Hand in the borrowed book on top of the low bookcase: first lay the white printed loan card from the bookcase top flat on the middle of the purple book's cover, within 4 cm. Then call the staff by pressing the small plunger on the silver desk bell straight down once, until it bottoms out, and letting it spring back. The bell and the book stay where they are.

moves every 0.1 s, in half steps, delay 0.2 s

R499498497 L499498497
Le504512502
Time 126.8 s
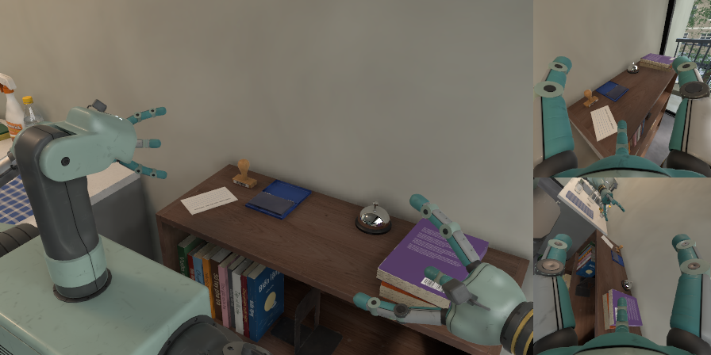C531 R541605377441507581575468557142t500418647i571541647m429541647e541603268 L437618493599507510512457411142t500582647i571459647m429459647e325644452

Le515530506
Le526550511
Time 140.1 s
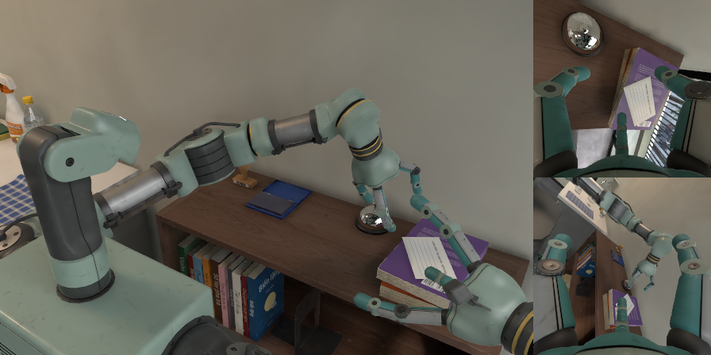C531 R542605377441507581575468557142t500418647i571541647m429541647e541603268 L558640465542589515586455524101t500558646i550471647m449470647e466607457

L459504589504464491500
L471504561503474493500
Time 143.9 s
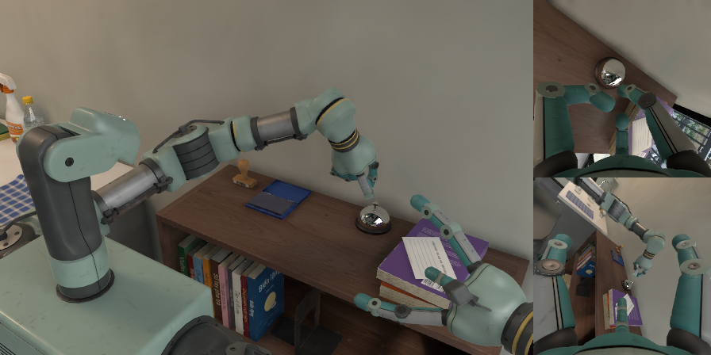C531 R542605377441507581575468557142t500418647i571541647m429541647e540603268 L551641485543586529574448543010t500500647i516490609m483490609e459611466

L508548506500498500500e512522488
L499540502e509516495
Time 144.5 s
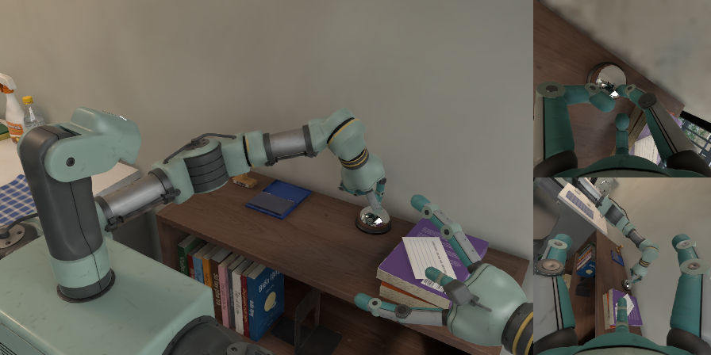C531 R542605377441507581575468557142t500418647i571541647m429541647e540603268 L557654488542586529574449544010t500500647i516490609m483490608e463616463

Lt500499499
hold
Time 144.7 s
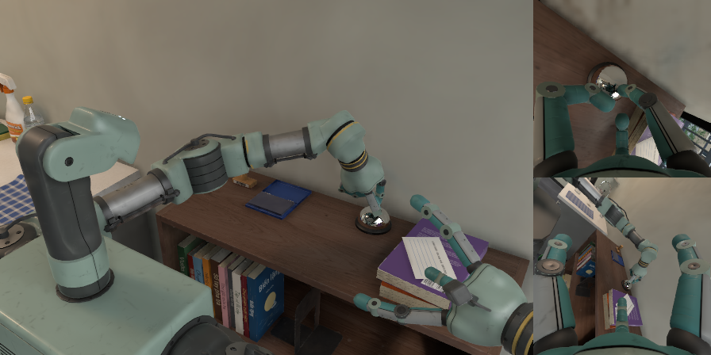C531 R541605376441507581575468557142t500418647i571541647m429541647e540603268 L557654488543586529573448544010t500501647i516490609m483490608e463616463

hold
L493476497t500498499
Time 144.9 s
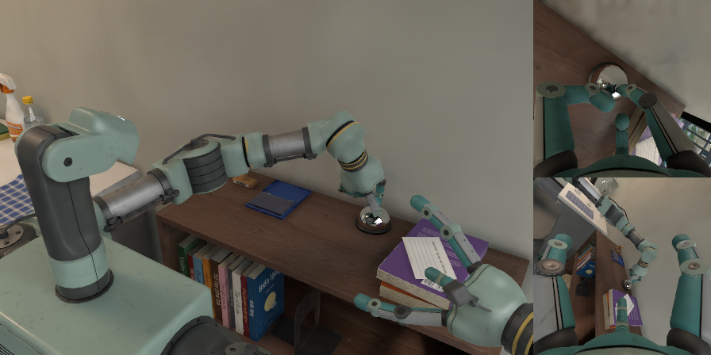C531 R542605376441507581575468557142t500418647i571541647m429541647e541603268 L557654488543586530573448544010t500501647i516490609m483490608e463616463

L487444494
L475406487
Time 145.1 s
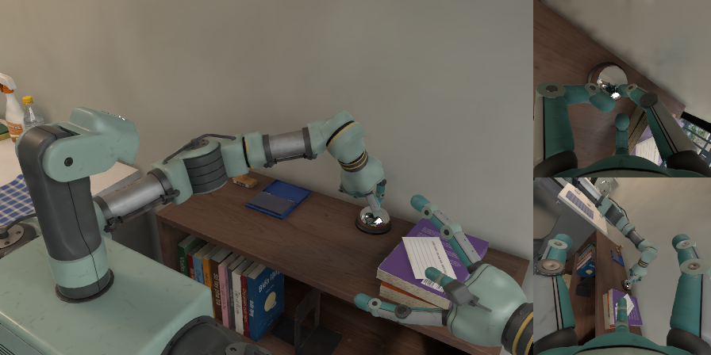C531 R542605377441507581575468557142t500418647i571541647m429541647e541603268 L557654488543586530573448544010t500501647i516490609m483490608e463616463

L461382479
L444372469
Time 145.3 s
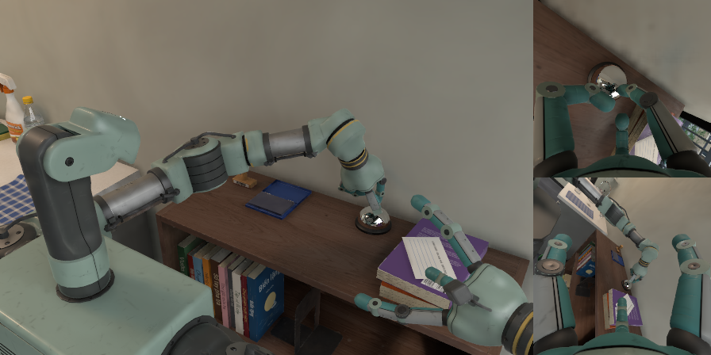C531 R542605377441507581575468557142t500418647i571541647m429541647e541603268 L557652488542586529574449544010t500500647i516490609m483490608e462614463

L429376462t500501501
L423388462
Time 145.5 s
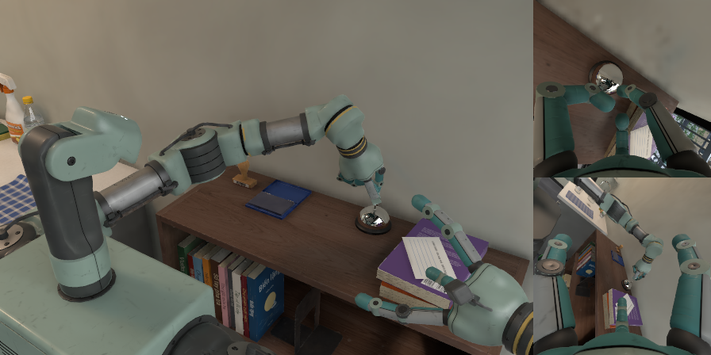C531 R542605377441507581575468557142t500418647i571541647m429541647e540603268 L555644486542586529574449544010t500499646i516490609m483490608e461609464

L425406462
L444436473
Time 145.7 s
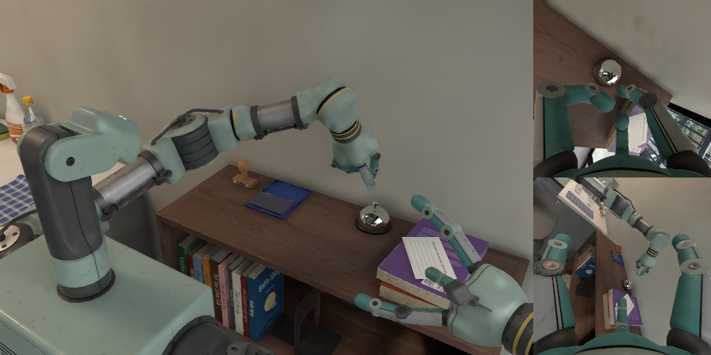C531 R542605377441507581575468557142t500418647i571541647m429541647e540603268 L552636485542586529573448544010t500499646i516490609m483490608e457602466

hold
hold
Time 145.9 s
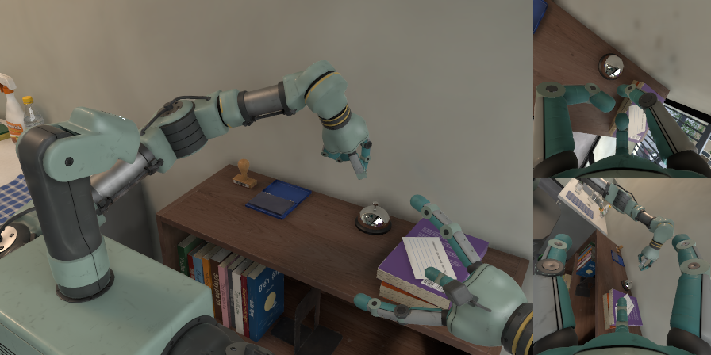C531 R541605377441507581575468557142t500418647i571541647m429541647e540603268 L544626481543586530573448544010t500500647i516490609m483490608e452597468

hold
hold
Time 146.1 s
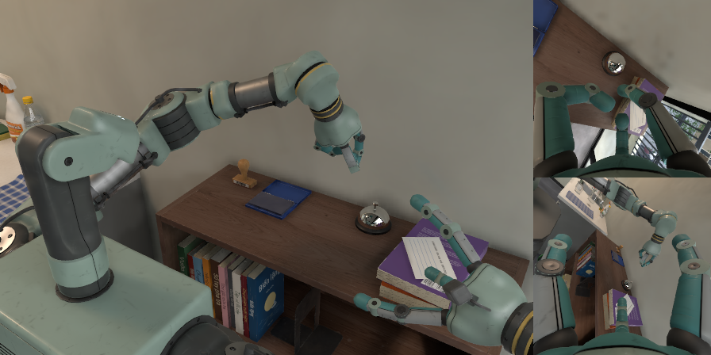C531 R541605377441507581575468557142t500418647i571541647m429541647e541603268 L541622479543586529573448544010t500500647i516490609m483490608e449594469

hold
hold
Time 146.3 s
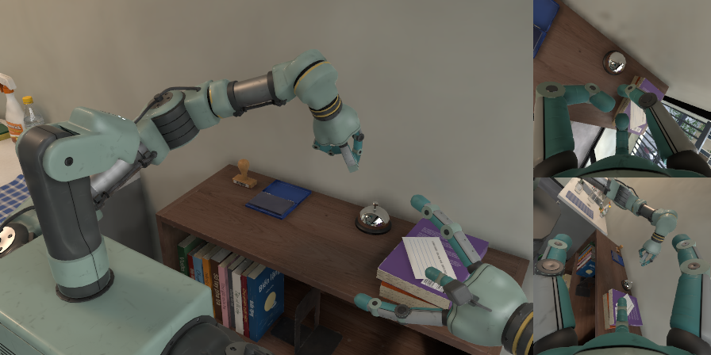C531 R542605377441507581575468557142t500418647i571541647m429541647e541603268 L541622479542586529574449544010t500500647i516490609m483490608e449594469

Lt500512504i503498511m497498511
Lt500535509i518490531m483490531
L496498498t500557505i540477537m460477537
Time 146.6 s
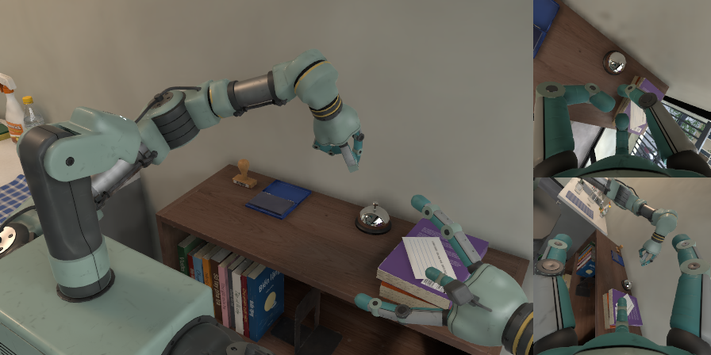C531 R542605377441507581575468557142t500418647i571541647m429541647e541603268 L541622479542586529574449544010t500500647i516490609m483490608e449594469

Lt500562497i548473525m452472525
Li534481508m466480508
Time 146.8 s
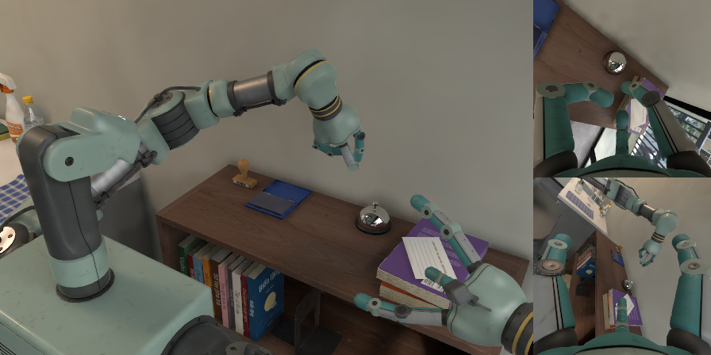C531 R542605377441507581575468557142t500418647i571541647m429541647e540603268 L541622479542586529574449544025t500514652i520488622m479488622e449594469

Lt500526493i519489499m481489499
hold
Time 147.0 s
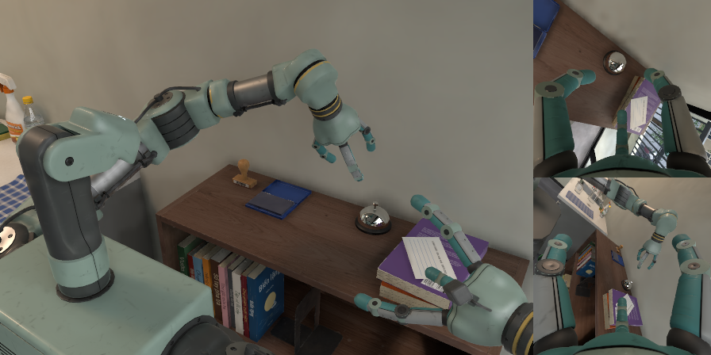C531 R542605377441507581575468557142t500418647i571541647m429541647e540603268 L541622479542586529574449544101t500556654i552470648m448470648e449594469

hold
Lt500502499
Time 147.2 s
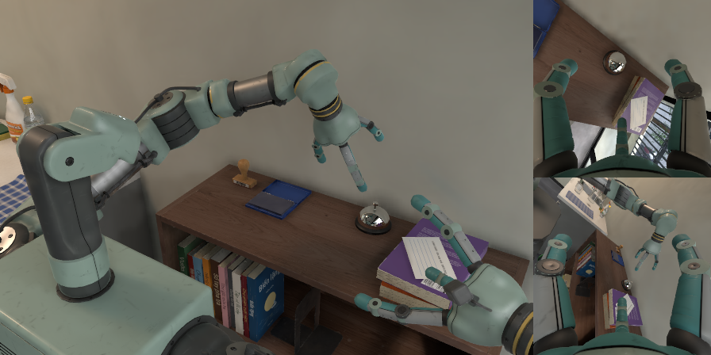C531 R542605377441507581575468557142t500418647i571541647m429541647e540603268 L541622479542586529574449544138t500576649i567461648m433461647e449594469

hold
hold
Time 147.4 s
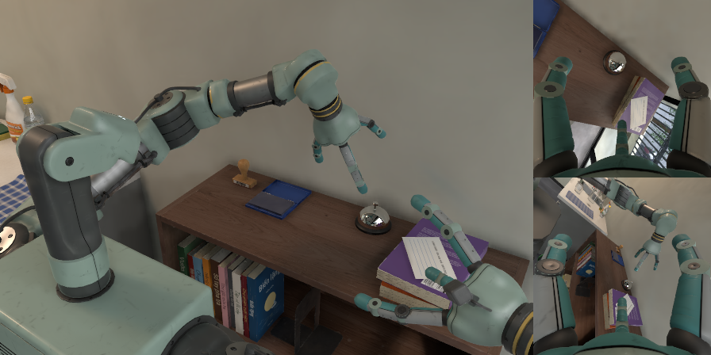C531 R542605377441507581575468557142t500418647i571541647m429541647e540603268 L541622479542586529574449544142t500581647i571459647m429459647e449594469

hold
hold
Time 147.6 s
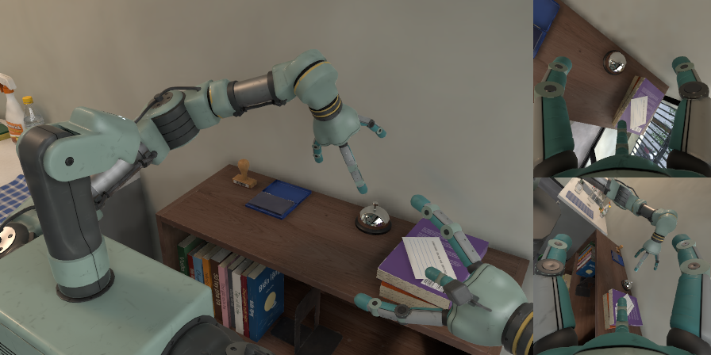C531 R542605377441507581575468557142t500418647i571541647m429541647e540603268 L541622479542586529574449544142t500582647i571459647m429459647e449594469

hold
hold
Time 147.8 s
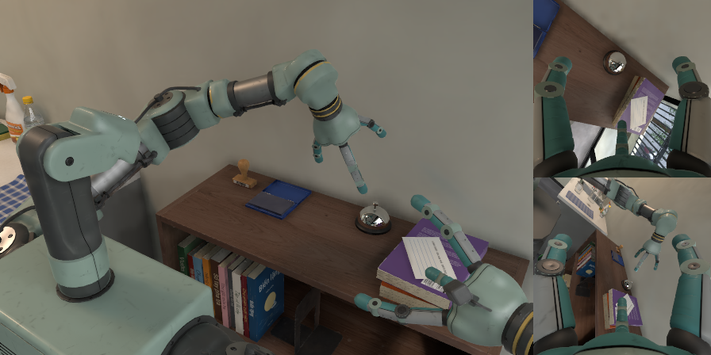C531 R542605377441507581575468557142t500418647i571541647m429541647e540603268 L541622479542586529574449544142t500582647i571459647m429459647e449594469

hold
hold
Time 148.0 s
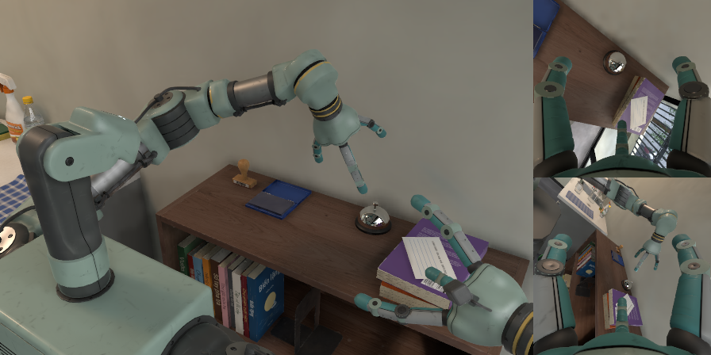C531 R542605377441507581575468557142t500418647i571541647m429541647e540603268 L541622479542586529574449544142t500582647i571459647m429459647e449594469

hold
hold
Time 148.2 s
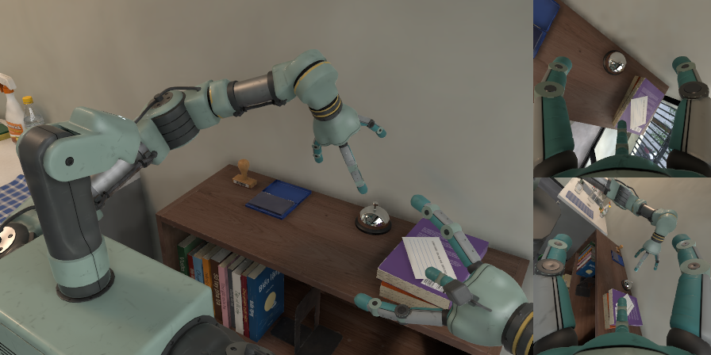C531 R542605377441507581575468557142t500418647i571541647m429541647e540603268 L541622479542586529574449544142t500582647i571459647m429459647e449594469

done
